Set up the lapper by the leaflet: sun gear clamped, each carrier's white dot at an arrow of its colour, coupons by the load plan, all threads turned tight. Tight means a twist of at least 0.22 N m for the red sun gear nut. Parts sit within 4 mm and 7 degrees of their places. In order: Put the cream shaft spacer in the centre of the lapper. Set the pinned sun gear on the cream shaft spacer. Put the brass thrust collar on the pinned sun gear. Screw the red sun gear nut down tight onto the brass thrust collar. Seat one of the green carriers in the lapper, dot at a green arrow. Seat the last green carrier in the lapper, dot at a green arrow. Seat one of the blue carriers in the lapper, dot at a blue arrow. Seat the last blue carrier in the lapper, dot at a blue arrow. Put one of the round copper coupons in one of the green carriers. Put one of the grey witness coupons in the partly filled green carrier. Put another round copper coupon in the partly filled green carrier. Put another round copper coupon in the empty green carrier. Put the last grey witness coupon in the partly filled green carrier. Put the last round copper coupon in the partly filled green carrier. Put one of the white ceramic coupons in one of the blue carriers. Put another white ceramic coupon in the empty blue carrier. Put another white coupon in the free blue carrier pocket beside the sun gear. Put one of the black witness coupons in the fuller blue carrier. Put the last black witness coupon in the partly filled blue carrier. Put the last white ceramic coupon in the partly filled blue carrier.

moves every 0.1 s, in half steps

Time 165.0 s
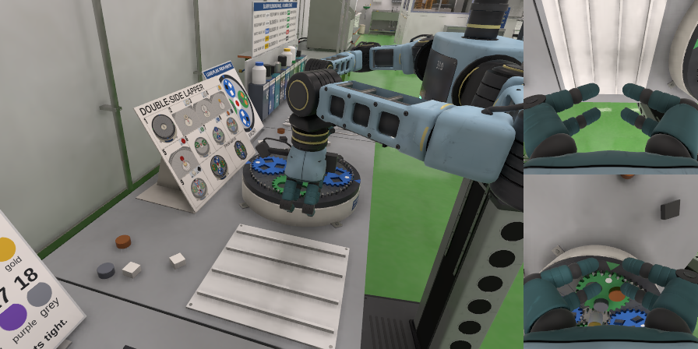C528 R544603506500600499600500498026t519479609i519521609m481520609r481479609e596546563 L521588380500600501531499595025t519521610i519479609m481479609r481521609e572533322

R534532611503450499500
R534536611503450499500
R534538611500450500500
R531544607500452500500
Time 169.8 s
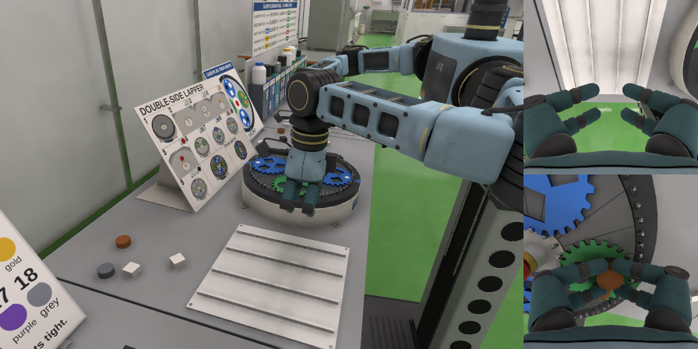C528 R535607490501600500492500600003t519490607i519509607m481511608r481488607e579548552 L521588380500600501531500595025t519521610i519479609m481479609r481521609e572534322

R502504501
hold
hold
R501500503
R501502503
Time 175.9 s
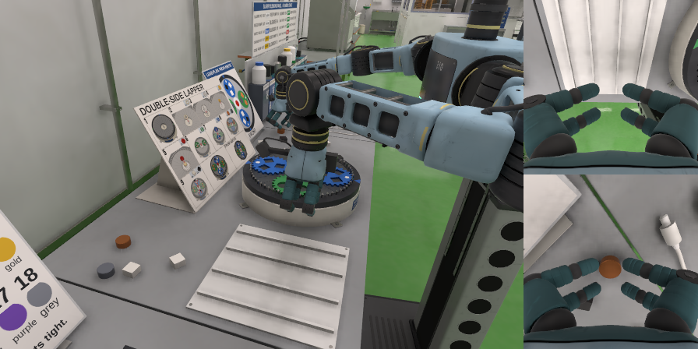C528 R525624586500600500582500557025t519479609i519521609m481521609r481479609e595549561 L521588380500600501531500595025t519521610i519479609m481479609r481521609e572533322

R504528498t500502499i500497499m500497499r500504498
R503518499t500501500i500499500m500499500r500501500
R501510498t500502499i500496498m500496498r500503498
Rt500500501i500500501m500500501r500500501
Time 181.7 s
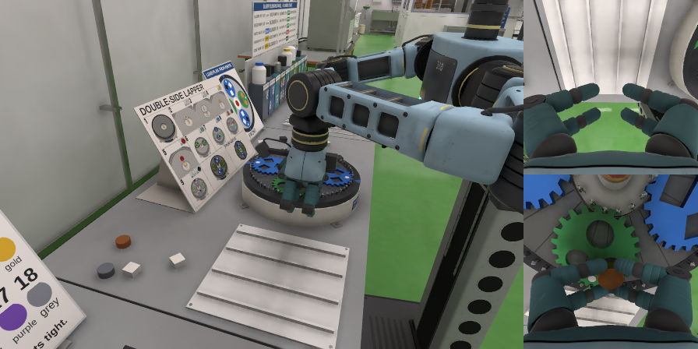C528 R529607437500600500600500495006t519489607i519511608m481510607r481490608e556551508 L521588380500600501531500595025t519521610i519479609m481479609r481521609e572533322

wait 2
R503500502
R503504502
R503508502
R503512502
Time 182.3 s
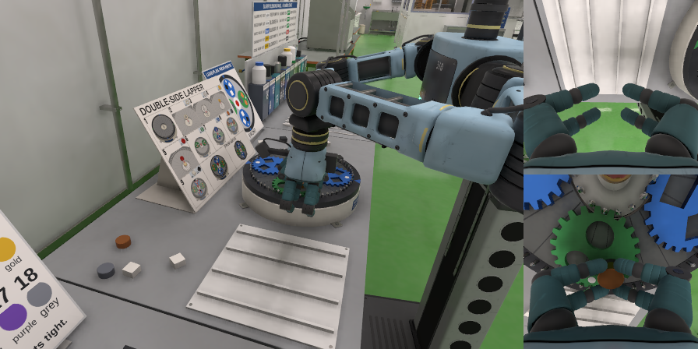C528 R529608437500600500600500495006t519489607i519511608m481510607r481490608e557551509 L521588380500600501531500595025t519521610i519479609m481479609r481521609e572533322

R503514502
R503514502
hold
hold
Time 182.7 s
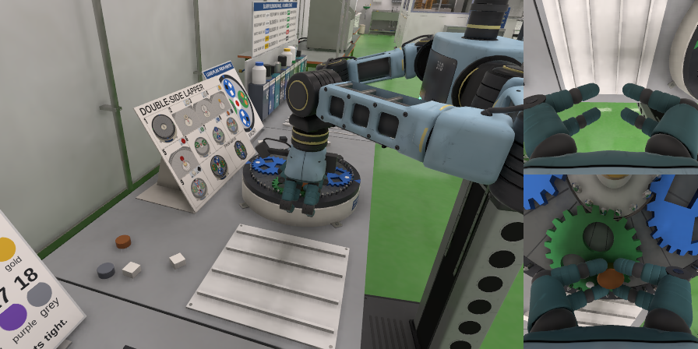C528 R529610437500600500600500495006t519489607i519511608m481510607r481490608e557552509 L521588380500600501531500595025t519521610i519479609m481479609r481521609e572533322

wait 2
R502500501t500503498i500493495m500496497r500506496
Rt500501500i500501500m500501500r500501500
Rt500498500i500502500m500502500r500498500
Rt500495500i500504500m500504500r500495500
Rt500495500i500504500m500504500r500495500
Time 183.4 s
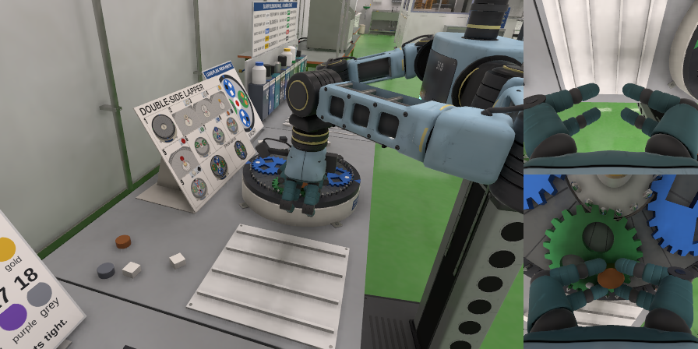C528 R529610437500600500600500495009t519488608i519513608m481512608r481489608e557552509 L521588380500600501531500595025t519521610i519479609m481479609r481521609e572533322

Rr500496500
Ri500503500m500502500r500497500
Rr500499500
R503492502i500501500 L501502491500496500500
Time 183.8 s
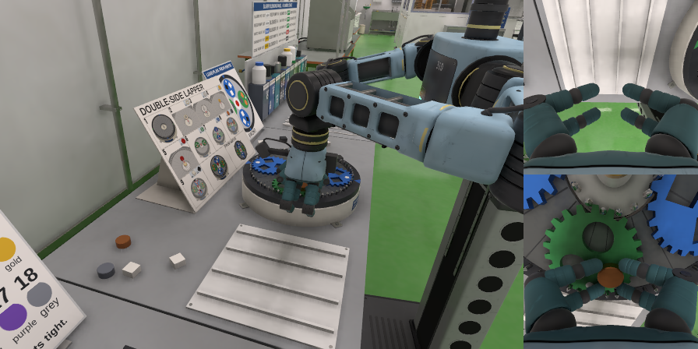C528 R529610437500600500600500495017t519483608i519517608m481515608r481484608e557552509 L521588380500600501530500595025t519521610i519479609m481479609r481521609e572533322

R503480502 L499510471500490500500
R502464504m500502500r500499500 L497518442500482500500
R503450507t500499501i500501501m500502501r500498501 L493528414500472500500
R507440527m500502501 L489534393498466499500
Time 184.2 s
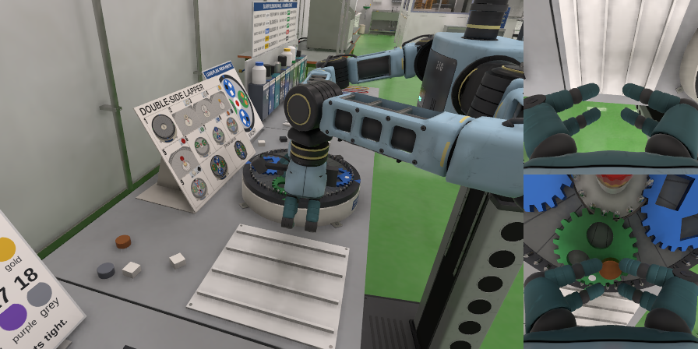C528 R529605438500600500600500495018t519483608i519517608m481517608r481483608e556550509 L520591370500600501520499598025t519521610i519479609m481479609r481521609e577534320

R512434561 L489540382498462499500
R519440596501498498500 L489538382497462501500
R524448619 L491534392497464501500
R528458631501498498500 L494526417499472502500
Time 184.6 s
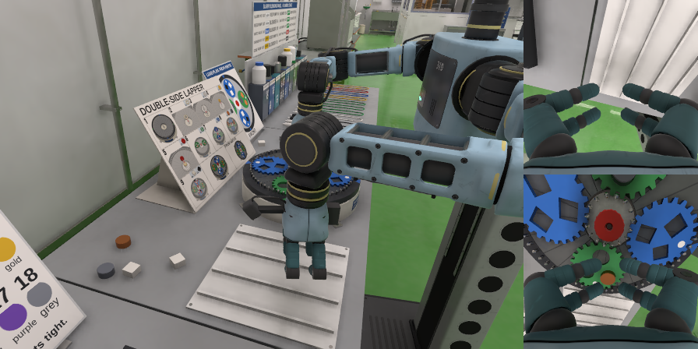C528 R531596450499600500600501495019t519483609i519518609m481517609r481483609e558546522 L518597353500600501501499600025t519521610i519479609m481479609r481521609e586536317

R530468637 L498516450
R531478638
R532484641
R532488641
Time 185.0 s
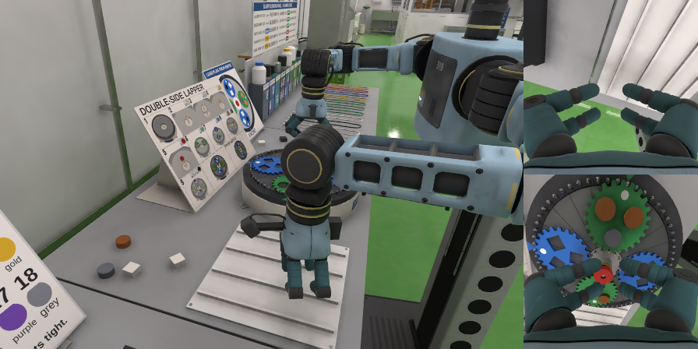C528 R536591474499600499600501496019t519483609i519518609m481517609r481483609e568545541 L518599346500600501494499600025t519521610i519479609m481479609r481521609e588536317

R535488640
R535490640
R535490640501502498500
R535490640
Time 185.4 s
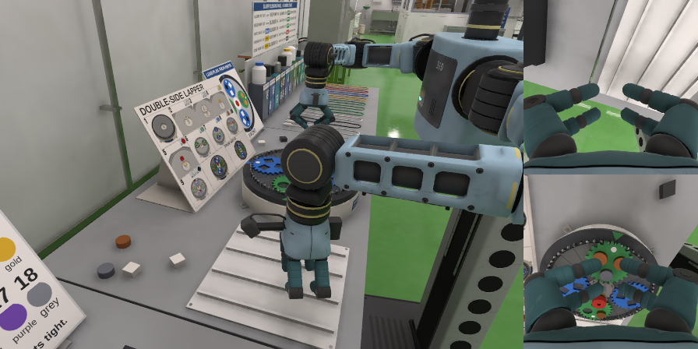C528 R541589497499600499600501495019t519483609i519518609m481517609r481483609e585543557 L518599346500600501494499600025t519521610i519479609m481479609r481521609e588536317

R534490642
R535490640
R533492639
R531492626
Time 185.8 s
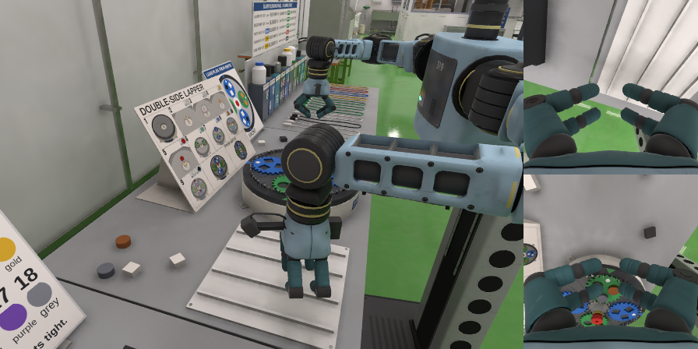C528 R546588517499600499600500495019t519483609i519518609m481517609r481483609e604540566 L518599347500600501494499600025t519521610i519479609m481479609r481521609e588536317

R527492610
R522494581
R513496548503502499500
hold
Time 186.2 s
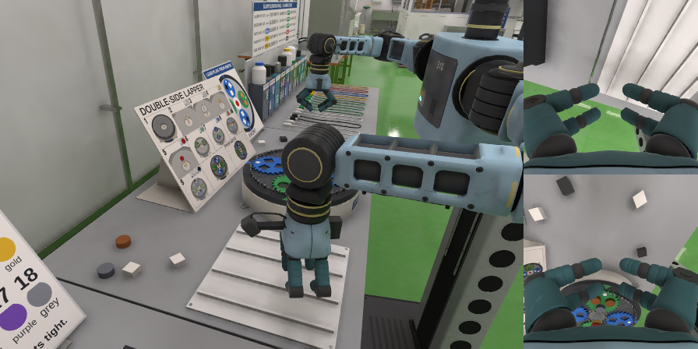C528 R549587531500600499600500495019t519483609i519518609m481517609r481483609e616537569 L518599347500600501494499600025t519521610i519479609m481479609r481521609e588536317

hold
hold
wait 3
R501500498
hold
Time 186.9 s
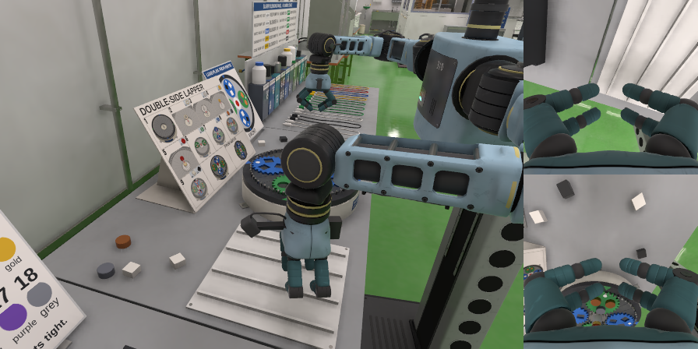C528 R549587532500600500600500494019t519483609i519518609m481517609r481483609e616537569 L518599347500600501494499600025t519521610i519479609m481479609r481521609e588536317

hold
hold
hold
B501503494
B503509482
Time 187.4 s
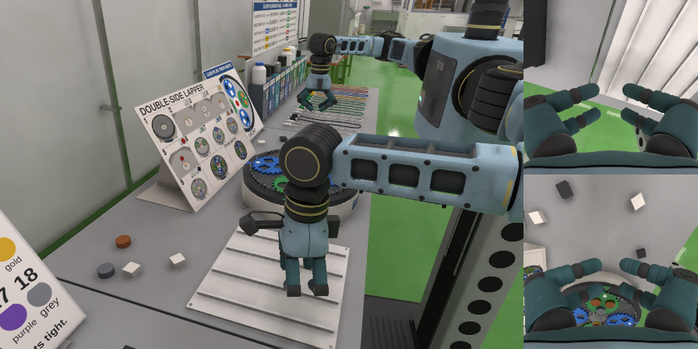C528 R550587532500600500600500493019t519483609i519518609m481517609r481483609e617537568 L516599348500600501496499600025t519521610i519479609m481479609r481521609e587536316

B505516469
B506521458
B508526448
B510531440
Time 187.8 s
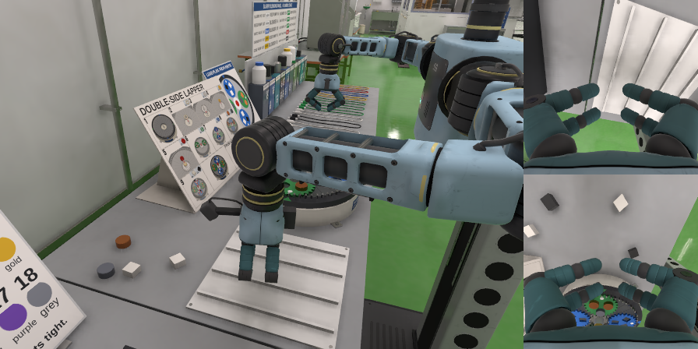C528 R558587533500600500598500479019t519483609i519518609m481517609r481483609e628537561 L500599355500600501509499600025t519521610i519479609m481479609r481521609e568536315

B512534432
B513536427
B513538424
B513538424
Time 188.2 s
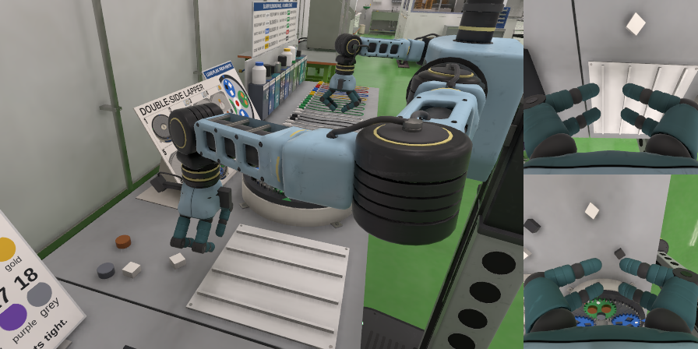C528 R572587532500600500591500458019t519483609i519518609m481517609r481483609e646537544 L475599371500600501531499595025t519521610i519479609m481479609r481521609e534536317

B513537425
B513535429
B511533435
B509529442
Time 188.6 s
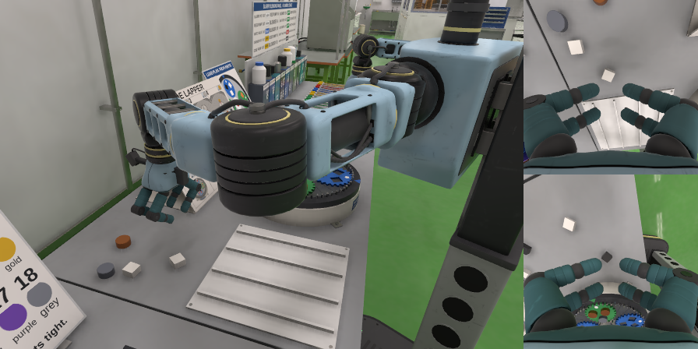C528 R584587529500600500580500440019t519483609i519518609m481517609r481483609e659537525 L456599391500600501550499587025t519521610i519479609m481479609r481521609e502536326

B508524451
B506519462
B504513475
B502507487
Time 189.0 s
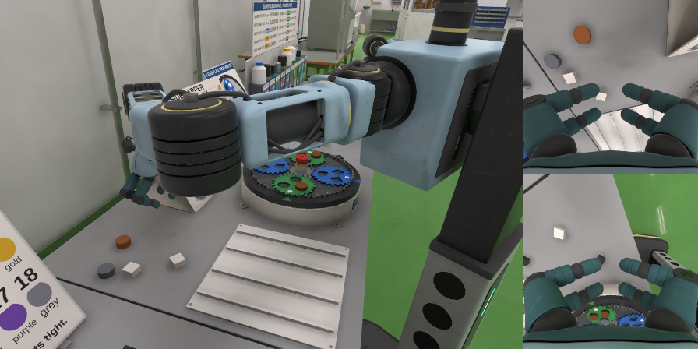C528 R590587526500600500574500432019t519483609i519518609m481517609r481483609e665537512 L448599402500600501559499581025t519521610i519479609m481479609r481521609e485536334

hold
hold
hold
hold
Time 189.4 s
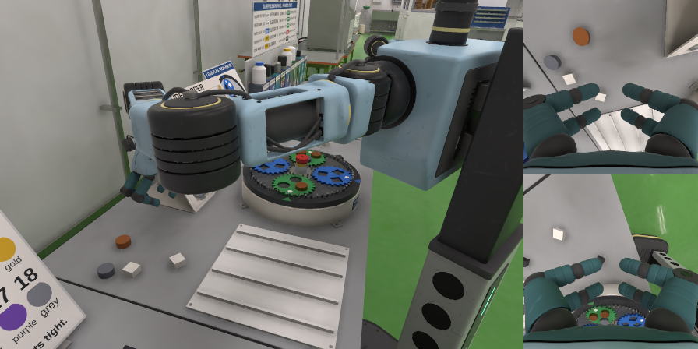C528 R590587526500600500573500432019t519483609i519518609m481517609r481483609e665537512 L448599402500600501559499581025t519521610i519479609m481479609r481521609e484536335

hold
L481512477500488500500
L460524455499478502500
L438538432499466502500
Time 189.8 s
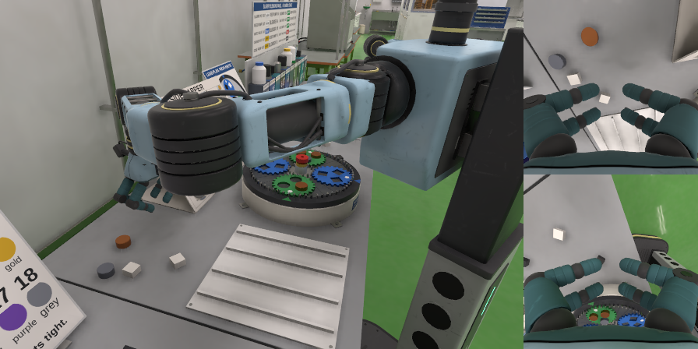C528 R590587526500600500573500432019t519483609i519518609m481517609r481483609e665537512 L444601398500600500553500585025t519521610i519479609m481479609r481521609e484536334

L425544420499460502500
L420550412500456500500
L420552412500456500500
L427554419499460502500
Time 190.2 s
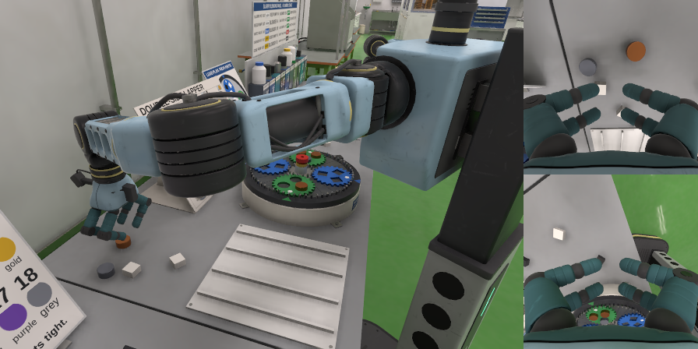C528 R590587526500600500573500432019t519483609i519518609m481517609r481483609e665537512 L431610385501600501531499595025t519521610i519479609m481479609r481521609e485536333

L439552431498466503500
L461552453499476502500
L479546476
L493532491
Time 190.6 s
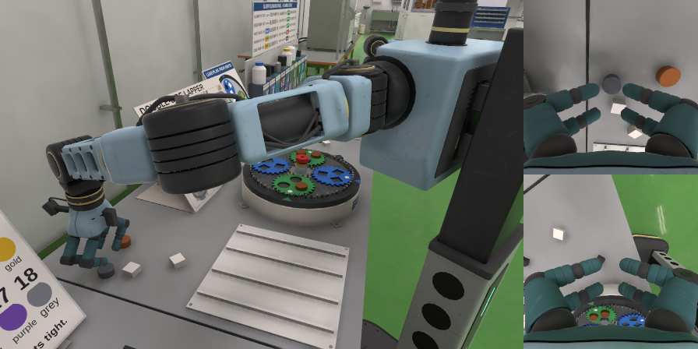C528 R590587526500600500573500432019t519483609i519518609m481517609r481483609e665537512 L425618378501600500518500598025t519521610i519479609m481479609r481521609e483537335

hold
hold
hold
hold
hold
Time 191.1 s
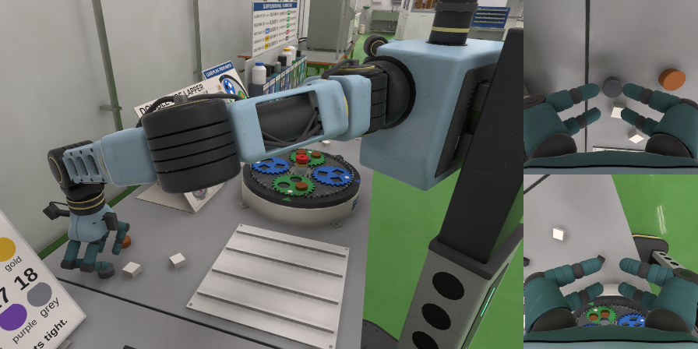C528 R590587526500600500573500432019t519483609i519518609m481517609r481483609e665537512 L425620378500600500518500598025t519521610i519479609m481479609r481521609e483537336

hold
L502498501
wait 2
L503516502
L502534504
L502542504
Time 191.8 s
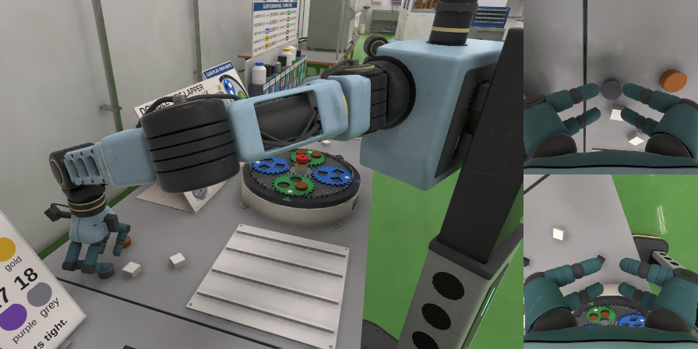C528 R590587526500600500573500432019t519483609i519518609m481517609r481483609e665537512 L425622378500600500518500598025t519521610i519479609m481479609r481521609e482537337

L502538501t500499500i500501500m500501500r500499500
L503528499t500497498i500503498m500503498r500497498
L503518499t500499500i500501500m500501500r500499500
L503510499t500499500m500501500r500499500
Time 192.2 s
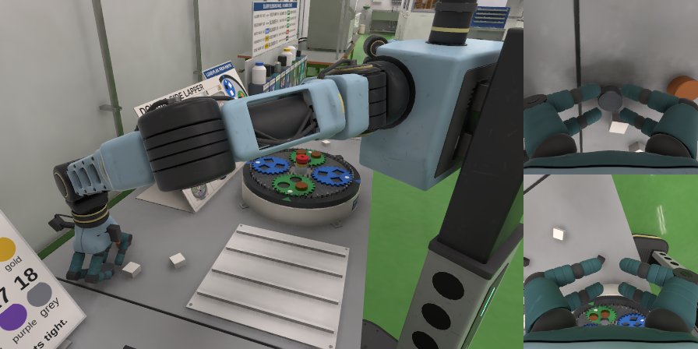C528 R590587526500600500573500432019t519483609i519518609m481517609r481483609e665537512 L425627378501600500518500598022t519519609i519481608m481481608r481519608e481538339

hold
hold
Lt500495500i500505500m500505500r500495500
hold
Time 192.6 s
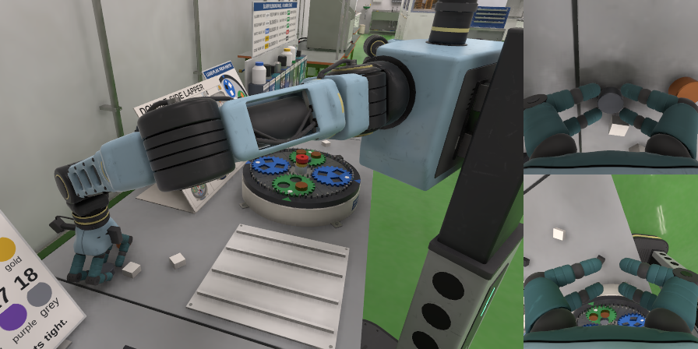C528 R590587526500600500573500432019t519483609i519518609m481517609r481483609e665537512 L425628378500600500518500598022t519519609i519481609m481481609r481519609e481538339

Lt500495500i500505500m500505500
Lt500495500i500505500m500505500r500495500
Lt500495500i500505500m500505500r500495500
Lt500500499i500503500m500499500r500498500
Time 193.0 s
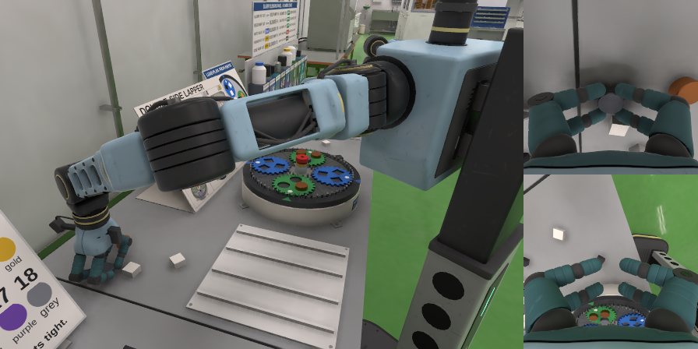C528 R590587526500600500573500432019t519483609i519518609m481517609r481483609e665537512 L425628378500600500518500598009t519512610i519487609m481487609r481513609e481538339

Lt500496496i500507495m500507495r500494495
Lt500492493i500512489m500513489r500488490
Lt500490492i500514487m500516487r500486488
L503494499t500492494i500512490m500513490r500488490
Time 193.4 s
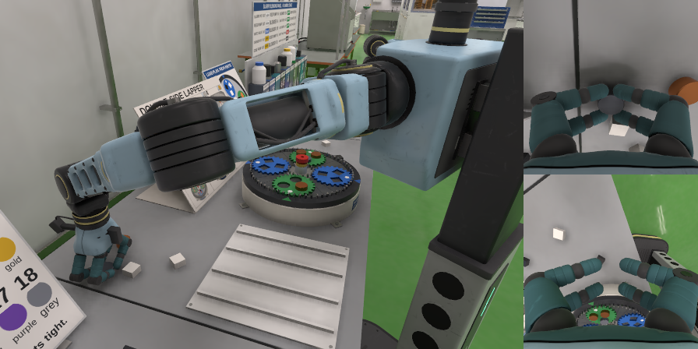C528 R590587526500600500573500432019t519483609i519518609m481517609r481483609e665537512 L425628378500600500518500598004t519510607i519490607m481489607r481511607e481538339

L502486501t500493495i500511491m500512491r500488491
L502468501m500511491r500489491
L508452507499504502500i500510492m500511492r500489492
L531440523500516500500
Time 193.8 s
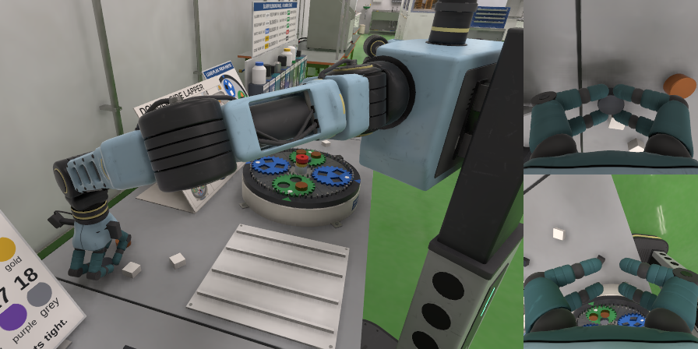C528 R590587526500600500573500432019t519483609i519518609m481517609r481483609e665537512 L425625379500600500518500598004t519510607i519490607m481489607r481511607e482538337

L556438543500528500500
L579444559500538500500
L594456568500544500500
L603466574500548500500
